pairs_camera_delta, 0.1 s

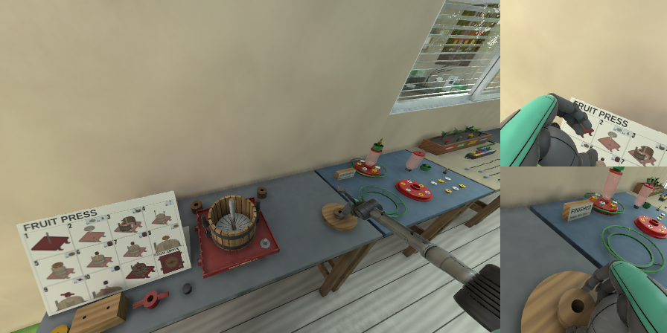R 433 218 786, -23 62 75, 74 -40 55, 31, tips 15 13 124, 15 74 125, 7 44 63, -10 42 57, -22 41 51. L -540 173 318, 45 17 88, 81 33 -48, 28, tips 15 -25 124, 24 -68 126, 6 -68 125, -10 -40 66, -22 -39 59. Base. Camera 676, 0 -81 -58

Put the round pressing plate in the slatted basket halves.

R: position x=-6 y=-27 z=-20 rotation rx=+0.0 ry=-0.6 rz=-0.4 grip=-15 thumb thumb_x=+2 thumb_y=+24 thumb_z=-4 index index_x=+2 index_y=-23 index_z=-5 middle middle_x=+0 middle_y=+1 middle_z=-1 ring ring_x=+0 ring_y=+1 ring_z=-1 little little_x=+0 little_y=+1 little_z=-1 | L: position x=+0 y=+0 z=+0 grip=+1 thumb thumb_x=-1 thumb_y=+1 thumb_z=+0 index index_x=+0 index_y=+0 index_z=+0 middle middle_x=-1 middle_y=+0 middle_z=+0 ring ring_x=+0 ring_y=+0 ring_z=-1 little little_x=+1 little_y=+0 little_z=-1 | base forward=+0 left=+0 turn_left=+0.0
